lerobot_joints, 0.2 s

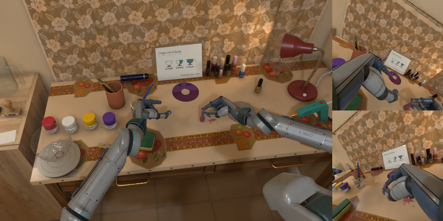R joints 100 45 81 106 55 21 -82, 590 67 846, 3 87 -49, 99 4 13, 0, tips 16 42 122, 16 64 122, 7 33 71, -8 29 65, -17 31 57. L joints 138 92 59 126 60 42 -86, 560 234 928, 50 -78 -37, -84 -54 0, 28, tips 15 -7 122, 16 -63 122, 6 -36 87, -9 -32 78, -18 -32 70. Torso joints 541. Camera -84 227 1654, 65 -1 -76, -4 -100 -2
{"right_j1.pos": 99.9, "right_j2.pos": 45.0, "right_j3.pos": 81.5, "right_j4.pos": 106.3, "right_j5.pos": 55.2, "right_j6.pos": 21.0, "right_j7.pos": -82.3, "right_grip.pos": 0, "right_thumb_x.pos": 16.5, "right_thumb_y.pos": 41.9, "right_thumb_z.pos": 121.9, "right_index_x.pos": 15.6, "right_index_y.pos": 63.6, "right_index_z.pos": 122.4, "right_middle_x.pos": 6.8, "right_middle_y.pos": 33.0, "right_middle_z.pos": 70.8, "right_ring_x.pos": -7.9, "right_ring_y.pos": 29.1, "right_ring_z.pos": 64.6, "right_little_x.pos": -16.9, "right_little_y.pos": 30.6, "right_little_z.pos": 57.0, "left_j1.pos": 138.0, "left_j2.pos": 92.1, "left_j3.pos": 59.1, "left_j4.pos": 125.9, "left_j5.pos": 60.0, "left_j6.pos": 41.7, "left_j7.pos": -85.7, "left_grip.pos": 30, "left_thumb_x.pos": 15.1, "left_thumb_y.pos": -6.7, "left_thumb_z.pos": 121.8, "left_index_x.pos": 15.6, "left_index_y.pos": -63.3, "left_index_z.pos": 122.4, "left_middle_x.pos": 5.8, "left_middle_y.pos": -36.1, "left_middle_z.pos": 87.0, "left_ring_x.pos": -8.6, "left_ring_y.pos": -31.5, "left_ring_z.pos": 78.4, "left_little_x.pos": -18.3, "left_little_y.pos": -32.0, "left_little_z.pos": 70.2, "t1.pos": 541.1}

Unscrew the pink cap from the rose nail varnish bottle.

{"right_j1.pos": 102.7, "right_j2.pos": 45.6, "right_j3.pos": 78.4, "right_j4.pos": 108.2, "right_j5.pos": 63.3, "right_j6.pos": 17.4, "right_j7.pos": -87.6, "right_grip.pos": 0, "right_thumb_x.pos": 17.8, "right_thumb_y.pos": 54.7, "right_thumb_z.pos": 116.6, "right_index_x.pos": 17.5, "right_index_y.pos": 50.7, "right_index_z.pos": 119.4, "right_middle_x.pos": 6.8, "right_middle_y.pos": 32.9, "right_middle_z.pos": 70.5, "right_ring_x.pos": -8.8, "right_ring_y.pos": 29.3, "right_ring_z.pos": 63.7, "right_little_x.pos": -16.0, "right_little_y.pos": 30.6, "right_little_z.pos": 57.8, "left_j1.pos": 138.0, "left_j2.pos": 92.0, "left_j3.pos": 59.0, "left_j4.pos": 125.9, "left_j5.pos": 59.9, "left_j6.pos": 41.8, "left_j7.pos": -85.7, "left_grip.pos": 28, "left_thumb_x.pos": 15.1, "left_thumb_y.pos": -6.6, "left_thumb_z.pos": 121.8, "left_index_x.pos": 15.9, "left_index_y.pos": -58.7, "left_index_z.pos": 121.1, "left_middle_x.pos": 5.7, "left_middle_y.pos": -36.1, "left_middle_z.pos": 87.1, "left_ring_x.pos": -8.7, "left_ring_y.pos": -31.6, "left_ring_z.pos": 77.5, "left_little_x.pos": -18.0, "left_little_y.pos": -32.3, "left_little_z.pos": 71.2, "t1.pos": 541.1}
